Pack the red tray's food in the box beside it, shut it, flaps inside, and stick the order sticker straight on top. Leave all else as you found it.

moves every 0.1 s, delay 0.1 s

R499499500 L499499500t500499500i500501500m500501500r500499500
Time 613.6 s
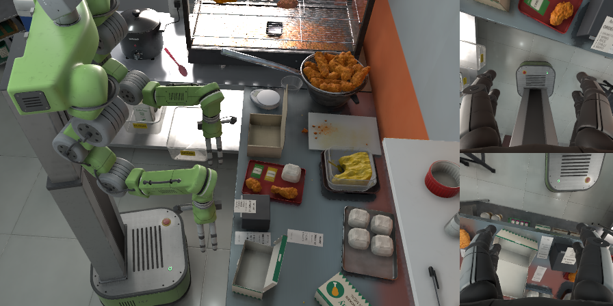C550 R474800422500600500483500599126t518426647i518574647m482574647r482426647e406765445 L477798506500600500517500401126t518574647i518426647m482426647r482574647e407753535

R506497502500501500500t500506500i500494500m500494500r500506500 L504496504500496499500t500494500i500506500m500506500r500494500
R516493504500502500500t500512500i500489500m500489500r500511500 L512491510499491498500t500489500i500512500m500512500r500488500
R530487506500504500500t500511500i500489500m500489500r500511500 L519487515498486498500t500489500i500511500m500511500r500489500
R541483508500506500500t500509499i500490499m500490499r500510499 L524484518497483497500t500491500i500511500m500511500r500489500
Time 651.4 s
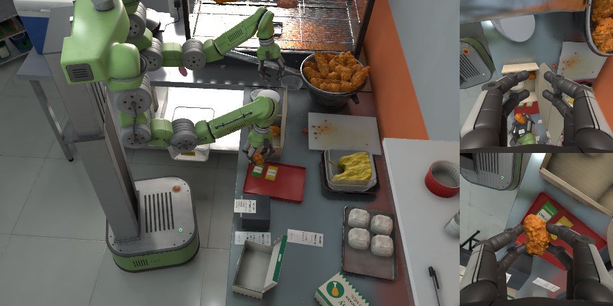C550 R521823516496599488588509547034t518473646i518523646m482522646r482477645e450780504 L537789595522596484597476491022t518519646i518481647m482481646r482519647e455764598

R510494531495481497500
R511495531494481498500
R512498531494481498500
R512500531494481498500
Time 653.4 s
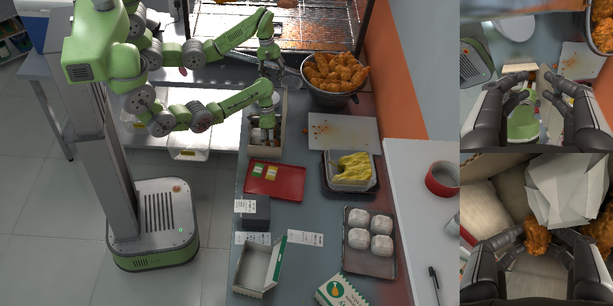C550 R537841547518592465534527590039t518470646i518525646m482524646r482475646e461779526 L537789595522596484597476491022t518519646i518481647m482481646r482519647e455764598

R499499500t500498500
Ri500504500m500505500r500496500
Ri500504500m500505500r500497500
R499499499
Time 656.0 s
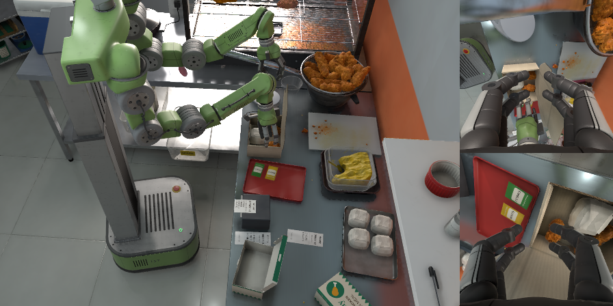C550 R531822535511597479472524593044t518470647i518530647m482530647r482471646e455776514 L537789595522596484597476491022t518519646i518481647m482481646r482519647e455764598

R493500480502481506500
R493502480502481506500
R494503480502481506500
R496505480502481505500
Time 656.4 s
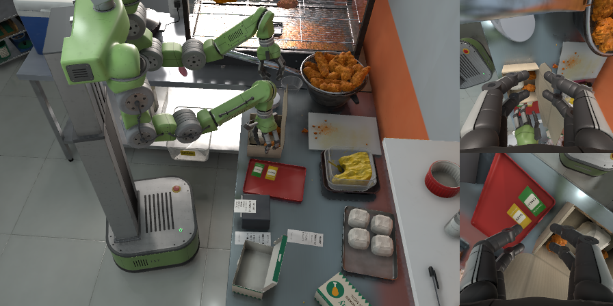C550 R528822527508599485446517582044t518470647i518530647m482530647r482470646e452776509 L537789595522596484597476491022t518519646i518481647m482481646r482519647e455764598

R497506480503481504500
R499507480503481504500
R501507481503481504500
R506507482503481504500
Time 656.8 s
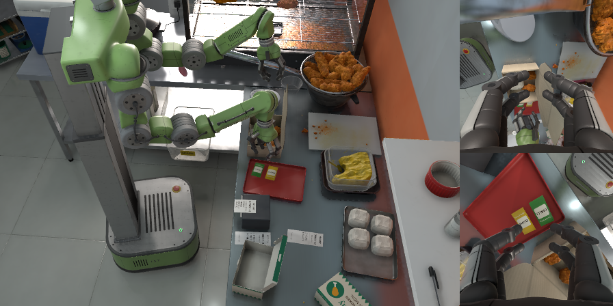C550 R528825519505599491425510565044t518470647i518530647m482530647r482470646e451776504 L537789595522596484597476491022t518519646i518481647m482481646r482519647e455764598

R510506484504481504500
R514505487504480503500
R515506490504481502500
R512509493503485501500
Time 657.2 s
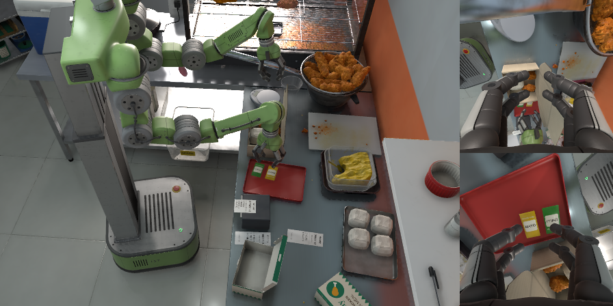C550 R532828513501600497409502542044t518470647i518530647m482530647r482470646e456774502 L537789595522596484597476491022t518519646i518481647m482481646r482519647e455764598

R507512496502489501500
R503509498501494500500
hold
hold
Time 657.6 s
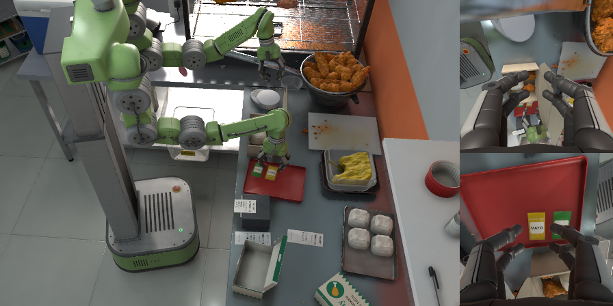C550 R535832511500600500404500529044t518470647i518530647m482530647r482470646e459775501 L537789595522596484597476491022t518519646i518481647m482481646r482519647e455764598

R498499500500500500500
R499499500
hold
R499501500
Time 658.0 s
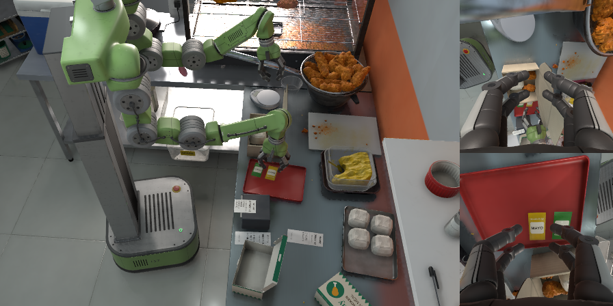C550 R535832511500600500404500529044t518470647i518530647m482530647r482470646e459775501 L537789595522596484597476491022t518519646i518481647m482481646r482519647e455764598

R498507501
R498514501
R499517501e500504500
R499517500e501503500
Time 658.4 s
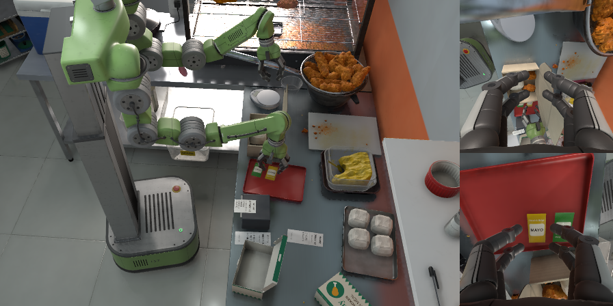C550 R535837512500600500404500529044t518470647i518530647m482530647r482470646e458776501 L537789595522596484597476491022t518519646i518481647m482481646r482519647e455764598

R499514500
R498513500
R499511500
R499510500
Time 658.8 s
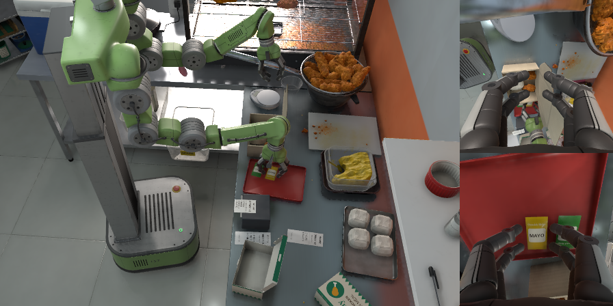C550 R535843512500600500404500529044t518470647i518530647m482530647r482470646e458778501 L537789595522596484597476491022t518519646i518481647m482481646r482519647e455764598

R499506500
hold
hold
Rt500503500i500497500m500497500r500502500
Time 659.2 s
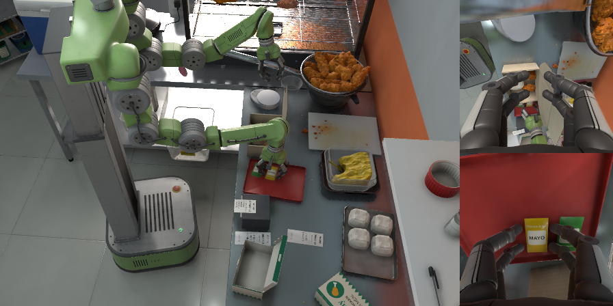C550 R535844512500600500404500529044t518470647i518530646m482530646r482470646e459778501 L537789595522596484597476491022t518519646i518481647m482481646r482519647e455764598

Rt500505500i500495500m500495500r500504500
Rt500505500
Rt500505500i500495500m500495500r500504500
Rt500505500i500495500m500495500r500504500
Rt500505500m500495500r500504500
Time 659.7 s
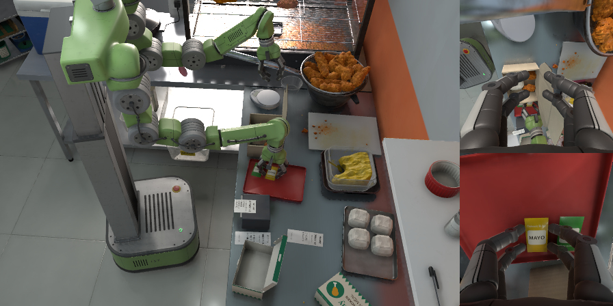C550 R535844512500600500404500529034t518476647i518526646m482525646r482474646e459778501 L537789595522596484597476491022t518519646i518481647m482481646r482519647e455764598

Rt500505500i500496500m500495500r500504500
Rt500505500i500496500m500495500r500504500
Rt500505500i500496500m500495500r500504500
Rt500505500i500495500r500504500
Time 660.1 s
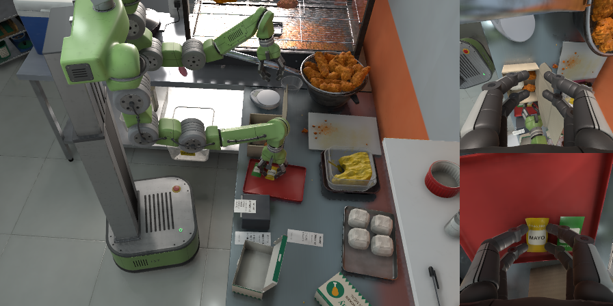C550 R535844512500600500404500529026t518481647i518523646m482521646r482478646e458778501 L537789595522596484597476491022t518519646i518481647m482481646r482519647e455764598

Rt500505500i500495500m500495500r500504500
Rt500505500i500495500m500495500r500504500
Rt500505500i500495500m500495500r500504500
Rt500505500i500495500m500495500r500504500
